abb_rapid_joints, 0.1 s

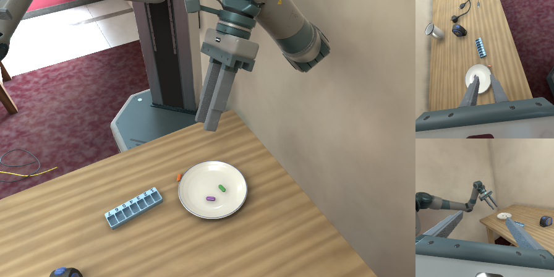R joints 50 18 -16 88 -66 86 -30, 621 -34 240, -19 98 -7, 94 16 -31, 128. L joints 39 50 -6 117 63 -105 158, 616 413 127, 52 -16 -84, -70 -64 -31, 33. Torso joints 584. Camera 1051 568 575, -64 -23 -74, -30 95 -4
T_ROB_R: MoveAbsJ [50.2,17.9,-16.1,87.7,-66.3,86.4,-30.4], vmax, fine, tool0;
T_ROB_R: g_MoveTo 128.0;
T_ROB_L: MoveAbsJ [39.1,50.4,-5.7,117.1,63.4,-105.2,158.3], vmax, fine, tool0;
T_ROB_L: g_MoveTo 32.8;
Set_torso [584.0];

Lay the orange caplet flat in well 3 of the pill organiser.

T_ROB_R: MoveAbsJ [50.1,17.9,-16.1,87.7,-66.3,86.4,-30.4], vmax, fine, tool0;
T_ROB_L: MoveAbsJ [50.6,50.6,-20.8,108.6,67.2,-106.9,153.4], vmax, fine, tool0;
